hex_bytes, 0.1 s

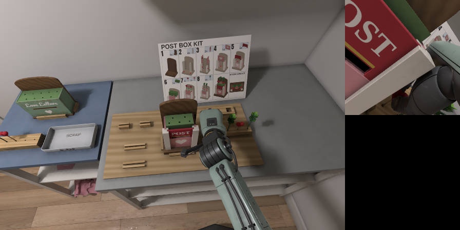R 121 620 373, 21 92 33, -2 -33 94, 0, tips 20 41 149, 22 68 150, 8 53 81, -13 49 72. Base. Camera 1506, -4 82 58, 100 5 0

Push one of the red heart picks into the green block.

7DC83777B800800800FFF8008008008008008008018017E48008037E8800800800
